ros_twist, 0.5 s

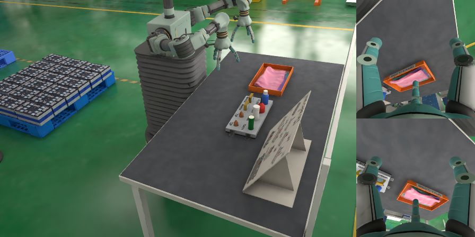R 448 -156 181, 5 0 -100, 0 100 0, 142, tips 0 -82 147, 71 41 146, -71 41 147. L 450 213 182, 5 0 -100, 0 100 0, 142, tips 0 82 147, 71 -41 147, -72 -41 146. Base. Camera 1060 -1712 990, -43 69 -58, 88 47 -9

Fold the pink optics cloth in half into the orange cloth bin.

finished: true
